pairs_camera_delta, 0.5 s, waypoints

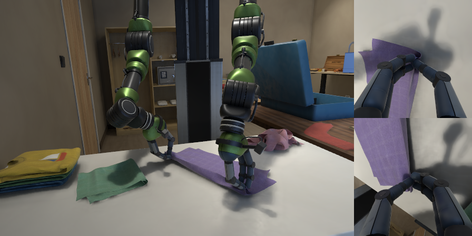R -35 131 816, 37 83 42, -70 55 -46, 0, tips 0 -7 144, 12 5 146, -12 5 146. L 175 174 600, 30 92 27, -71 40 -58, 0, tips 0 7 144, 12 -5 146, -12 -5 146. Base. Camera 1149, -4 -97 -24

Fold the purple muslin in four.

R: position x=+0 y=+0 z=+0 grip=+24 thumb thumb_x=+0 thumb_y=-15 thumb_z=+2 index index_x=+0 index_y=+16 index_z=+1 middle middle_x=+0 middle_y=+16 middle_z=+1 | L: position x=+0 y=+0 z=+0 grip=+24 thumb thumb_x=+0 thumb_y=+14 thumb_z=+1 index index_x=+0 index_y=-16 index_z=+1 middle middle_x=+0 middle_y=-15 middle_z=+1 | base forward=+0 left=+0 turn_left=+0.0
